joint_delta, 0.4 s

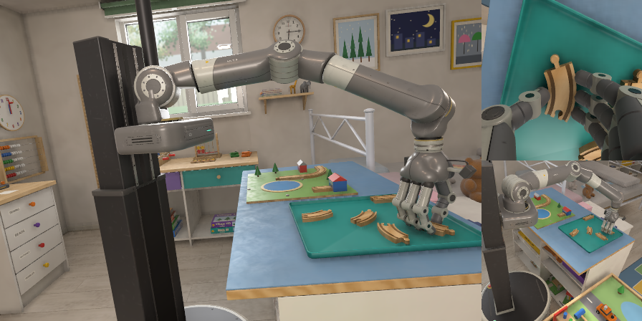R joints -22 81 -47 56 34 73 102, 774 19 808, 0 0 -100, -80 -60 0, 35, tips 0 -29 176, 30 26 178, 0 29 178, -30 26 178. Torso joints 826. Base. Camera 591 -783 1121, -34 92 -17, 94 33 -10

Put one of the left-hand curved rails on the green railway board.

R482479476527506521482485t500511497i500496499m500494499r500496499 B500500500
